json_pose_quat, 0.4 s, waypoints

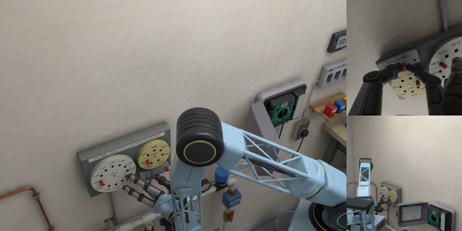R 682 89 1130, 85 -53 0, 47 77 43, 6, tips 0 -15 175, 30 119 162, 0 15 177, -30 119 161. Base. Camera 184 765 2216, 39 -63 -67, -85 -52 0
{"arm": {"position": [0.682, 0.089, 1.130], "rotation": [0.707, 0.339, 0.619, -0.038], "gripper": 0.006, "thumb": [0.000, -0.015, 0.175], "index": [0.030, 0.119, 0.162], "middle": [0.000, 0.015, 0.177], "ring": [-0.030, 0.119, 0.161]}, "base": [0.000, 0.000, 0.000]}

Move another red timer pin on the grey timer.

{"arm": {"position": [0.641, 0.118, 1.155], "rotation": [0.707, 0.331, 0.623, -0.045], "gripper": 0.000, "thumb": [0.000, 0.008, 0.163], "index": [0.030, 0.107, 0.170], "middle": [0.000, -0.022, 0.156], "ring": [-0.030, 0.107, 0.170]}}
